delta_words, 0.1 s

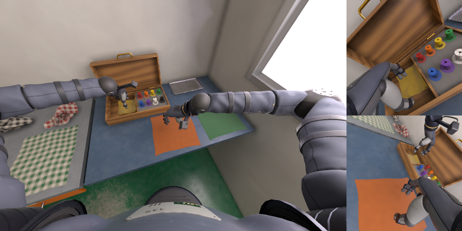R 3 494 331, 0 100 0, -87 0 50, 57, tips 15 10 124, 24 83 126, 6 83 125, -10 40 66, -21 39 59. L -278 482 483, 0 100 0, 28 1 -96, 57, tips 15 -11 124, 24 -83 125, 6 -83 125, -10 -40 66, -21 -39 59. Base. Head 0 52. Camera 592, 0 78 62, 100 0 0

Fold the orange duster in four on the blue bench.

R right 18 down 3 away 10 cw 7 open 1t500500500i500500500m500500500r500500500l501500500 L right 30 down 1 near 26 cw 2 open 1t500500500i500500500m500500500r500500500l500500500 B500500500
